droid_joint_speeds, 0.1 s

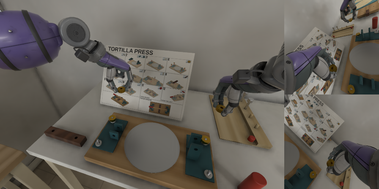R joints 132 52 -94 118 70 -72 59, 521 -137 182, 0 0 -100, 98 19 0, 22, tips 14 27 124, 24 63 125, 6 65 125, -10 43 56. L joints 133 60 -98 100 104 -58 -10, 542 197 184, 0 0 -100, -66 75 1, 22, tips 14 -28 124, 23 -66 125, 6 -64 125, -10 -43 56. Torso joints 410. Base. Camera 178 22 446, 78 20 -59, 25 -97 0

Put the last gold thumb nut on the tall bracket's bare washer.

[-0.01, 0.01, 0.00, -0.02, 0.00, 0.02, -0.03, 0.93, 0.000, 0.000, 0.000, 0.000, 0.000, 0.000, 0.000, 0.000, 0.000, 0.000, 0.000, 0.000, 0.00, -0.03, 0.00, -0.02, -0.01, 0.00, 0.01, 0.93, 0.017, 0.001, 0.009, 0.000, 0.000, 0.000, 0.011, -0.004, -0.001, 0.000, 0.000, 0.000, 0.000, -0.012, 0.066, -0.06]
